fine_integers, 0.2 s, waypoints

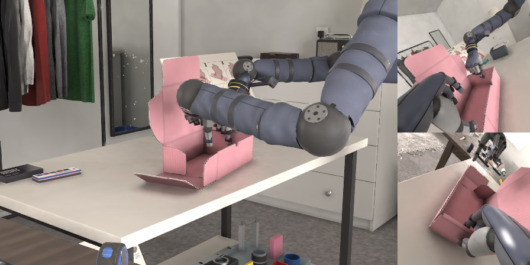R 535 -87 50, 1 3 -100, 10 99 3, 0, tips 15 42 123, 17 59 123, 7 46 60, -10 43 56, -22 42 51. L 497 165 128, 9 -50 -86, -38 78 -49, 40, tips 14 -9 124, 15 -84 125, 7 -44 74, -10 -40 66, -21 -39 59. Base. Camera -44 1423 413, 40 -89 -21, -91 -41 0
53507,-8735,5002,1578,31267,422,0,1506,4154,12290,1673,5918,12346,681,4609,6026,-976,4277,5625,-2165,4190,5107,49653,16474,12769,6296,-29517,8231,4009,1449,-881,12407,1494,-8401,12508,656,-4379,7375,-996,-4020,6596,-2137,-3893,5943,0,0,0

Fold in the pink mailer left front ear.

53051,-9000,2984,1551,31474,155,57,1997,7241,10599,2094,3257,11016,673,4548,6271,-987,4295,5613,-2129,4192,5094,47522,16730,9229,6315,-29493,8241,3951,1449,-890,12408,1496,-8417,12509,657,-4380,7385,-1000,-4021,6549,-2089,-3900,5918,1,0,-4
